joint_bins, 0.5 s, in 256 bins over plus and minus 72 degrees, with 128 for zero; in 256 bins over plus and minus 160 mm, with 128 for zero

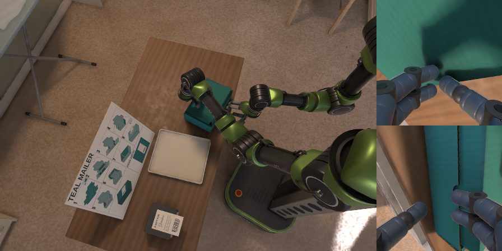R joints -33 -13 120 1 -108 31, 407 -59 90, 62 2 -78, 78 3 62, 26, tips 0 -22 146, 12 21 147, -12 20 147. L joints -23 26 74 -11 -90 -97, 594 -42 96, -11 -47 -87, 49 74 -46, 1, tips 0 9 145, 12 -9 147, -12 -9 147. Torso joints 698. Base. Camera 306 486 1197, 20 -31 -93, -86 -52 -1

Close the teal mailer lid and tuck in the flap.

129 131 133 122 130 126 17 128 134 128 128 122 128 128 122 128 128 128 128 128 128 128 30 128 129 129 128 128 128 128 128 128 128 128 128 128
